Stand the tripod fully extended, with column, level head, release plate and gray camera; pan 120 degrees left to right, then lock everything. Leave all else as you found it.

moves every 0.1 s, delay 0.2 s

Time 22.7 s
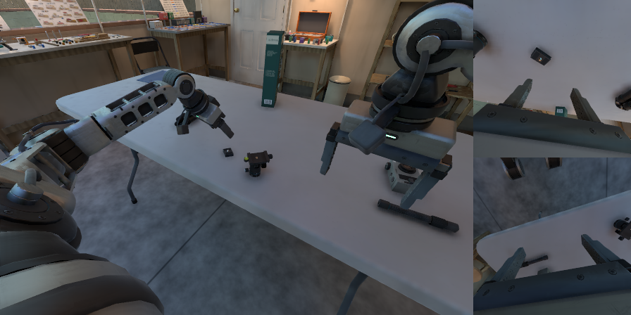C537 R550561311507599508422500562110e592515251 L488586398543582539432501573076e417556324

hold
B500500503
B500500512
B501500524
L499500500 B501500536
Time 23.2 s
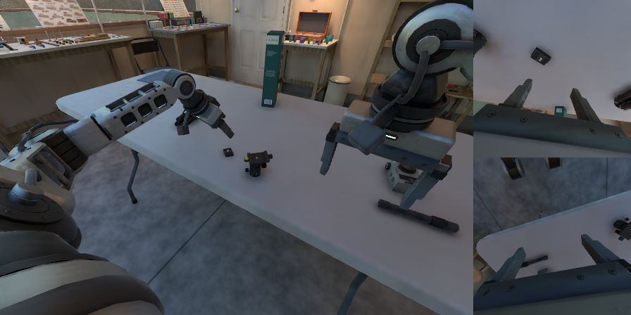C537 R550561311506599508422500562110e592515251 L488586398542581540431500572076e416556324

R499500501 B501500547
L498500500 B501500556
B502500564
B502500570
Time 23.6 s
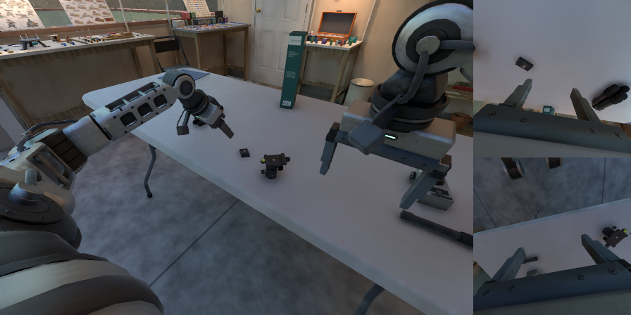C537 R550561311506599508422500562110e592515251 L488586397542581540431500572076e416556324

B502500575
L499500500 B502500578
B502500578
B502500577
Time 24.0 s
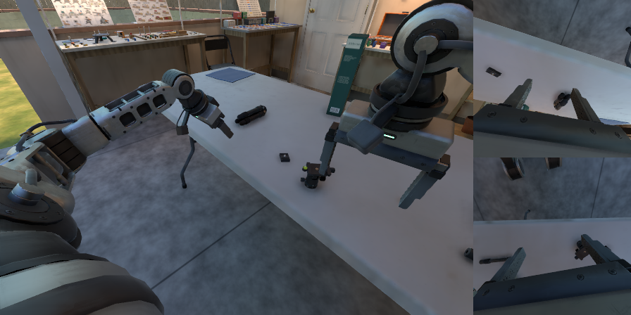C537 R550561311506599508422500562110e592515251 L487586397542581540431500572076e416556324

B501501573
B501501568
B502500562
L501500500 B502499554
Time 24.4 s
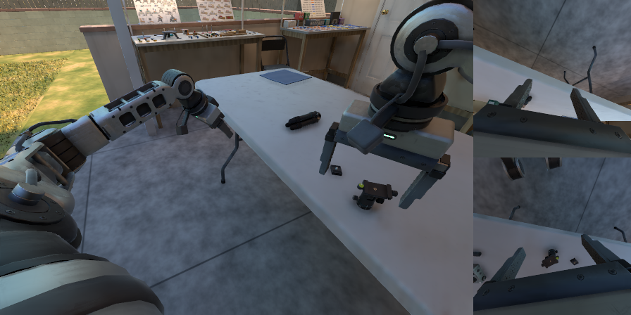C537 R550561311507599508422500562110e592515251 L487586398542581540431500572076e416556324

B501500544
L501500500 B500500532
B500500521
R501500499
